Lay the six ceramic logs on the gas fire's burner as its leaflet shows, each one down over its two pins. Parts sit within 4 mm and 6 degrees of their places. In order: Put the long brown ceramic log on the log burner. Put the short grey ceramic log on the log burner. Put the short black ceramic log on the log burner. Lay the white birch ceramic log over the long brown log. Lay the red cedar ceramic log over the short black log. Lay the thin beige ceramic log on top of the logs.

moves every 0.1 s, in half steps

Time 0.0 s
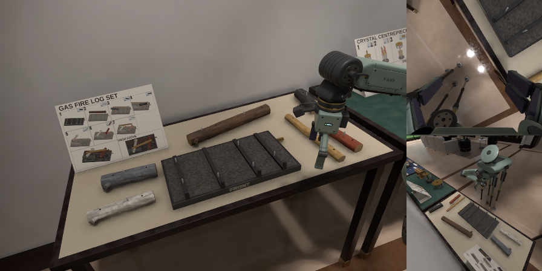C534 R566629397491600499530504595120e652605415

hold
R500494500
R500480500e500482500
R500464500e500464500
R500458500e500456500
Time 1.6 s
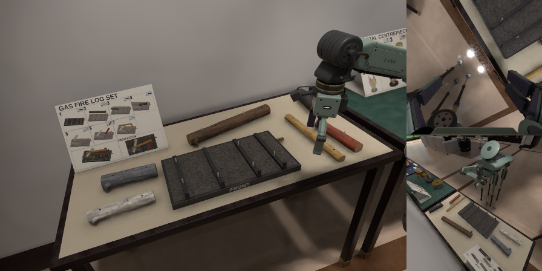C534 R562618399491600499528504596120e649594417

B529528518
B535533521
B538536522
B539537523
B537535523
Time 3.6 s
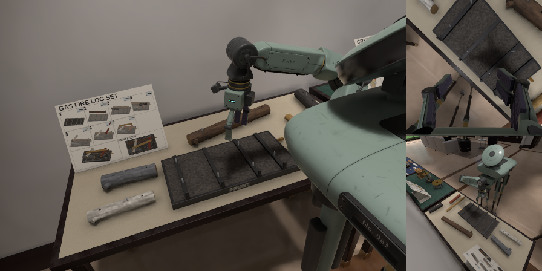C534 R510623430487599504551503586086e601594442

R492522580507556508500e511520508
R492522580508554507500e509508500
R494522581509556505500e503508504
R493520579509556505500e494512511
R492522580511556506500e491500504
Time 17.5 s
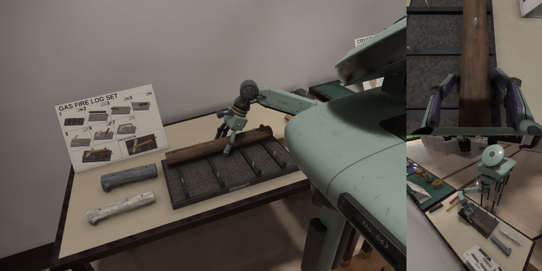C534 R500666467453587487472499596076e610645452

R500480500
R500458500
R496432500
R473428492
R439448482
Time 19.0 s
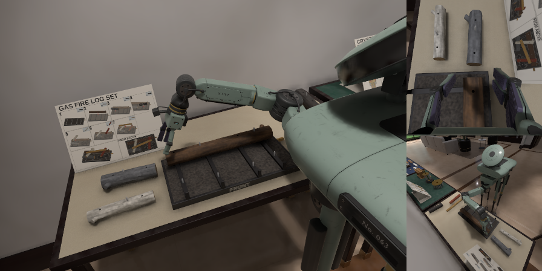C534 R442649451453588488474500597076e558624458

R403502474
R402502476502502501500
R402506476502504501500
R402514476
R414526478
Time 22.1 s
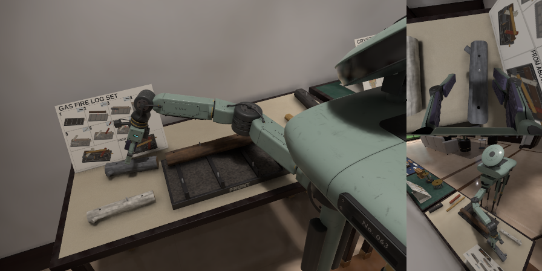C534 R405658456452587494488500599076e522625445

R499498515
hold
hold
R500516500
R499534502
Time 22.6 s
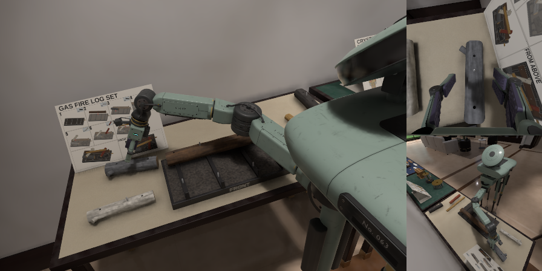C534 R405659458451587495490500600076e522625445

R501552503501498498500
R502560501
R500556500
R500548500
R500532500
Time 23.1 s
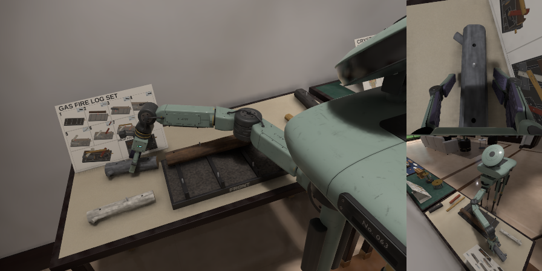C534 R405674458452588495489500599076e523632446

R500520500
R500508500
hold
hold
R500500500500500500464
hold
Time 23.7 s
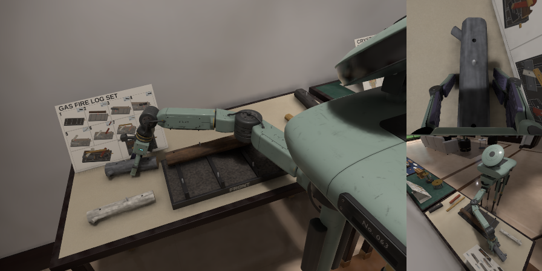C534 R405676458452588495489500599076e523634447

hold
hold
hold
hold
hold
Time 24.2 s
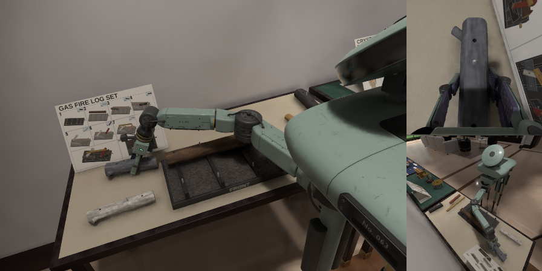C534 R405676458452588495489500599054e523634447

hold
hold
hold
R500496500
R500484500
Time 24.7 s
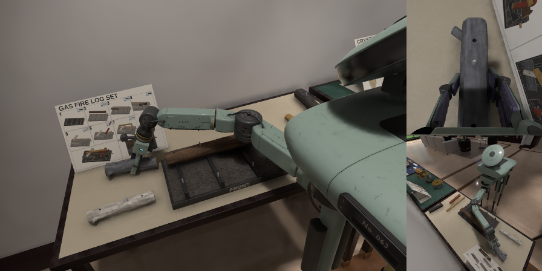C534 R405676458452588495489500599053e523634447

R500466500
R502432496
R508402493501500503500
R520394481
R534404466
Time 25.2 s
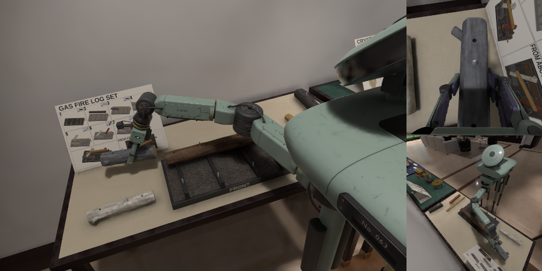C534 R407659456452588495490499599053e524625446

R551428448e548472521
R565454435e562484529
R574476427e572486530
R578492429e572488526
R585500433498498499500
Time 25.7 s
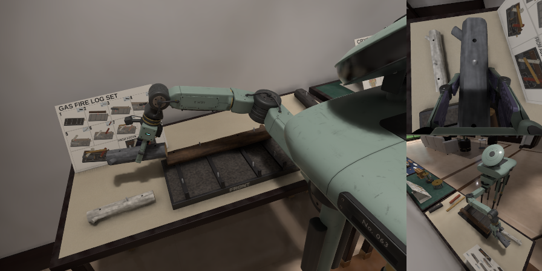C534 R424648439451587496490499599053e541619453

R592500441
R597500453498498499500
R601500462
R605500475497498501500
R607500483
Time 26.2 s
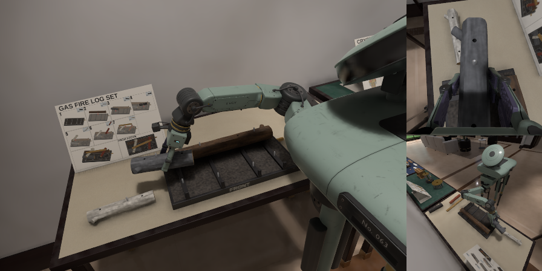C534 R451649427451587495489499599053e564618458

R606506490498498499500
R605512491
R585522494
R565530497
R538532498
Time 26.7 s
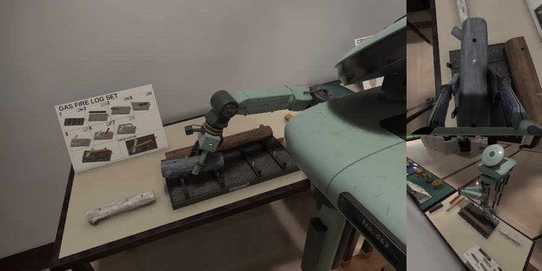C534 R476655425452588495488499599053e588623457

R513524498
R501512498
hold
hold
R501500503499498502500
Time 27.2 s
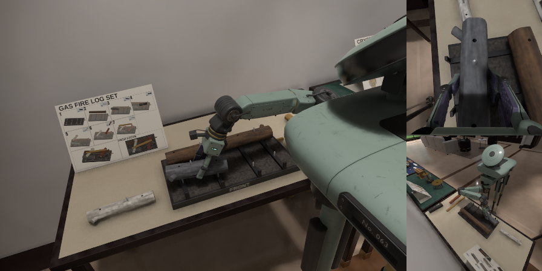C534 R477659425452588494488500599053e590625458

R501506503
R501510503500498500500e501516503
R502512501
R500514500
R501516498
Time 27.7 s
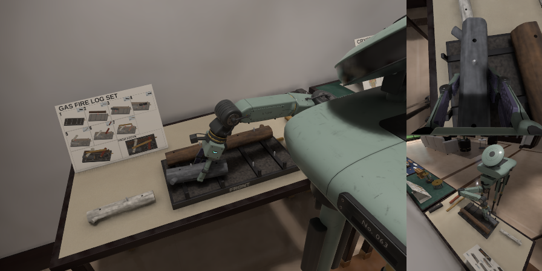C534 R477663425453588494486500599053e590629458

R503518499
R502516501
R503506499
R501500498
hold
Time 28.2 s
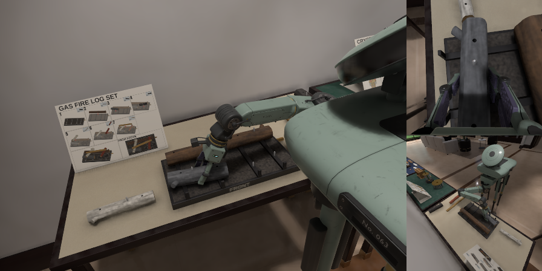C534 R477666425452588494486500599053e590631458

hold
R500502500498500499523
hold
hold
hold
hold
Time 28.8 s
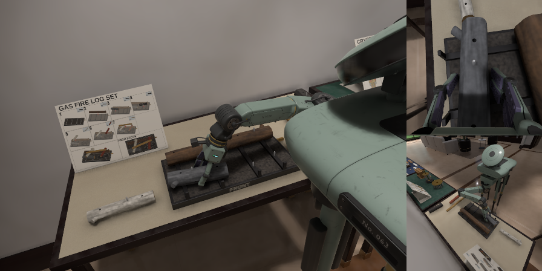C534 R477667425453588493486500599072e590631458

hold
R500496500
R500484500
R502468501
R503442504500504500500
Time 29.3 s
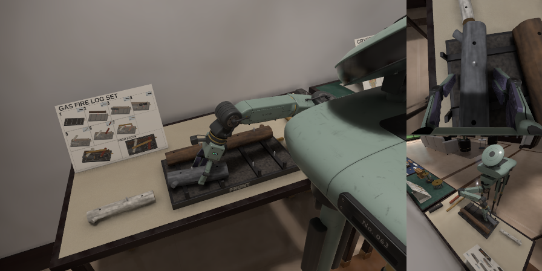C534 R477663425453588493486500599076e590629458

R508422511500510500500
R525424534501516503500
R544442561501522503500
R556464576499524502500
R560480581499524502500
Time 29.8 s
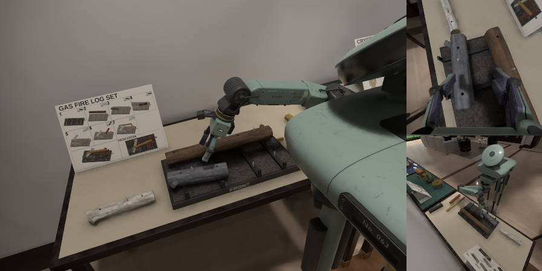C534 R486646437451587501502500600076e600622454

R562490586499526502500
R564496587500526500500
R565498586502526501500
R565498586502526501500e553518474
R565498586502526501500e545518477
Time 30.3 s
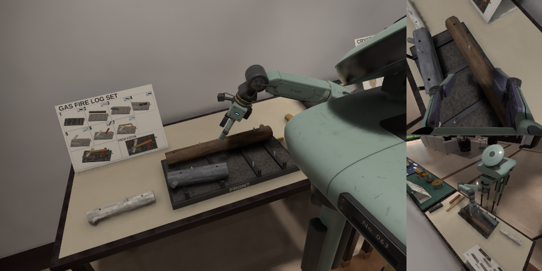C534 R503644461451586513526501596076e617627447

R563498585502526501500
R562500582502526501500
R565500586502526501500
R564498583502526501500
R567498587502526501500
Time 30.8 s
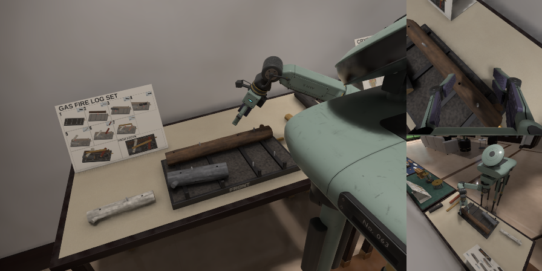C534 R521644484454585526549500587076e627629441

R562498582502524501500
R563498585502526501500
R565498586502528501500
R563500585502526501500
R565502586502526501500
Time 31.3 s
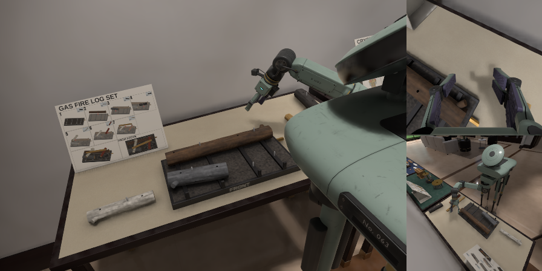C534 R539644508461585536569501573076e630629438

R560506581504524500500
R554514573504522500500
R543520558502520501500
R526522535502514501500
R512520516503508499500
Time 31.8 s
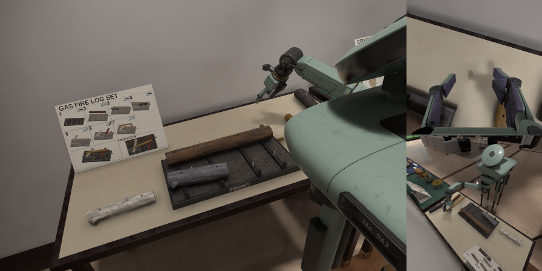C534 R552648525467584544581501559076e630630438

R504512505
hold
hold
hold
B497497500
B491491500
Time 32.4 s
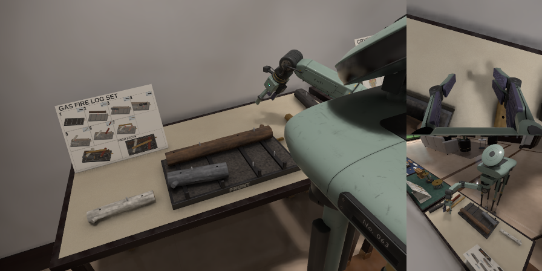C534 R553650525469584545582500557076e631631437

B482482500
B474473501
B468467501
B467466501
B469469501
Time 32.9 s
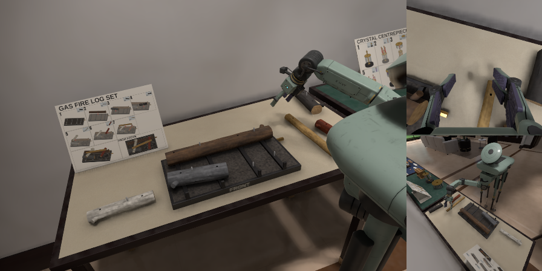C534 R571649516468583545582500557076e649631428

B474474501
B481481500
B490490500
hold
hold
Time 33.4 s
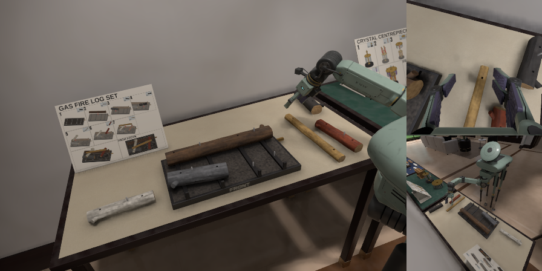C534 R582649510468583545582500558076e660631422

hold
hold
hold
hold
R509502509500504500500
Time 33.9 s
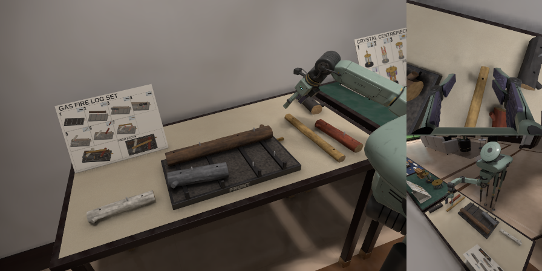C534 R581649510468583545582500558076e659631423

R518504521500508500500
R531508543502512501500
R545512559502518501500
R555514569502522501500
R560514574502524501500
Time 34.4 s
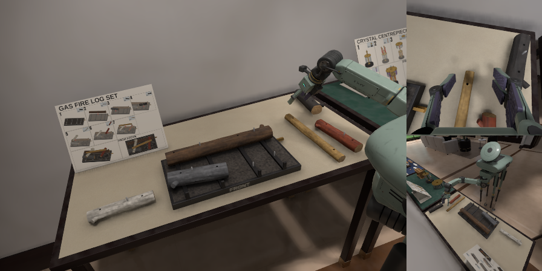C534 R591652523474583549589500546076e657631424

R560516577503526502500
R562516578504526500500
R561516575503526499500
R560512574503526499500
R553512566504522500500
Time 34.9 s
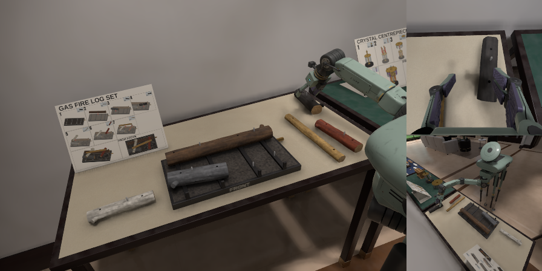C534 R608656544486582555597501524076e650631430

R542510553504518500500
R528506536503514499500
R517502523503508499500
R508500511
hold
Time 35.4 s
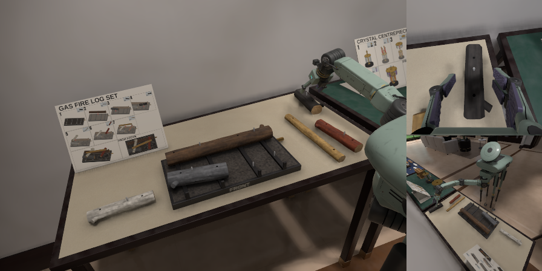C534 R615658553491581558599501514076e644631433

hold
R500500500
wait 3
R497500501
hold
hold
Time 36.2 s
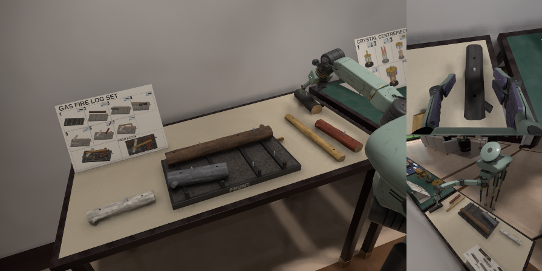C534 R614658553492581558599500514076e644631433

hold
R500514504
R501532507501500498500
R500550504
R502560501
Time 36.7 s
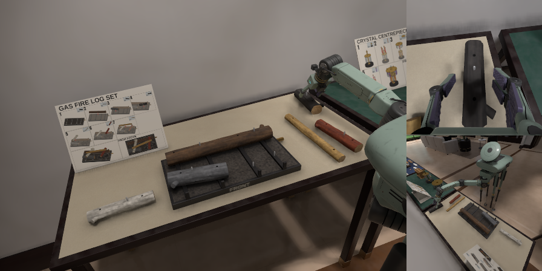C534 R614666554492581558599499514076e644634434

R500558500
R500550500
R500534500
R500518500
R501508498
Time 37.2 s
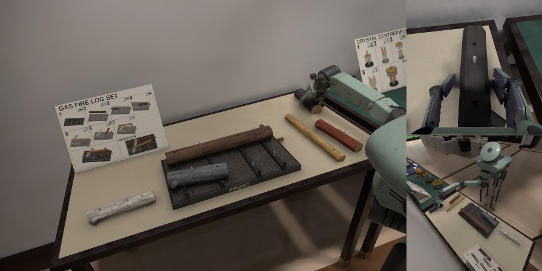C534 R614676554492581558599500514076e646640433

hold
hold
hold
R499500502498498499464
hold
R500498500500500500500
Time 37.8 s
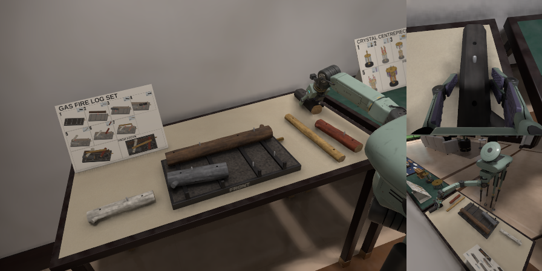C534 R614676554492581558599499515066e646640433

hold
R500500500
hold
hold
hold
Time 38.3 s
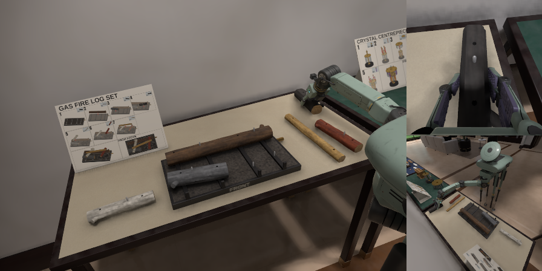C534 R614676554492581558599499514054e646639433

hold
hold
R500494500
R500478500
R497450496500496500500
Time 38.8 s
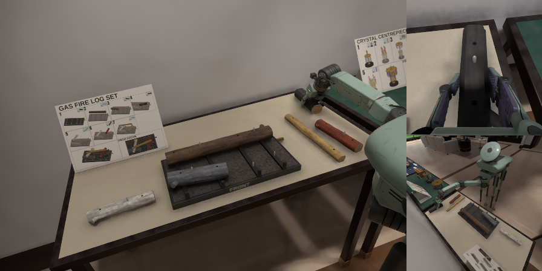C534 R614674554492582557599499515053e646639433

R493420487502486501500
R487410465502474501500
R478426440502468501500
R469446424502464501500
R466462413500462500500
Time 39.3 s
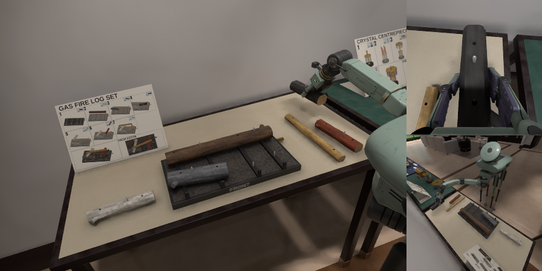C534 R609656540477581554591499541053e653633428

R464472409500460500500e548516463
R462478408499460502500
R462480408499462502500
R462482408499462502500
R459480409501462503500
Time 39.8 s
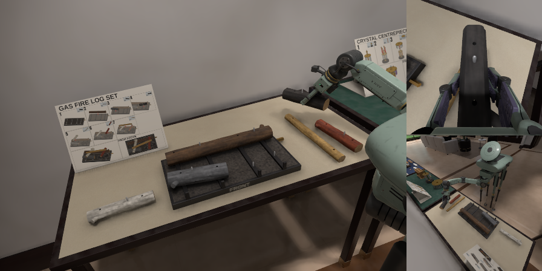C534 R598651515459581541570500571053e664637418

R456482410499462502500
R453482412499462502500
R448480412499460502500
R446480415499462502500
R444482416499462502500
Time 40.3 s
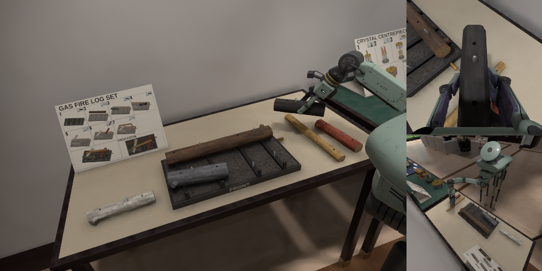C534 R585647492447581524541500591053e668639415

R438482418501462503500
R436482421501462503500
R433480422499460502500
R432480426499460502500
R428482428499462502500
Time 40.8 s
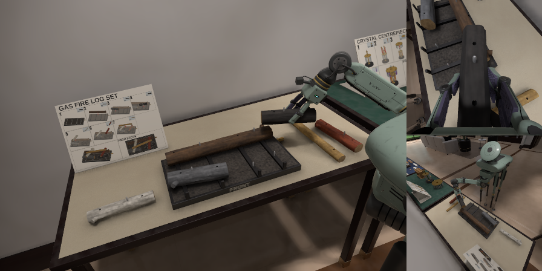C534 R567643471442581503506500600053e664640419

R427484430499462502500
R429486431499462502500
R427492430499462502500
R433510435501464503500
R436530437501462503500
